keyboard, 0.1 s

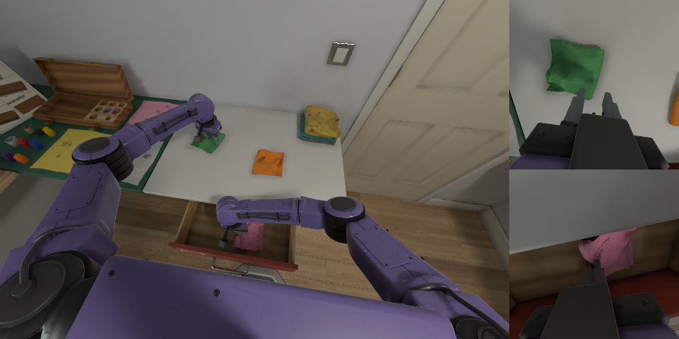R -61 792 209, 11 99 -4, 98 -11 -16, 3. L -187 637 578, 0 98 19, 91 8 -40, 35. Base. Head 9 57. Camera 1519, 0 84 54, 100 0 0

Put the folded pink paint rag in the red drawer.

R> a7 f6 w2 j1
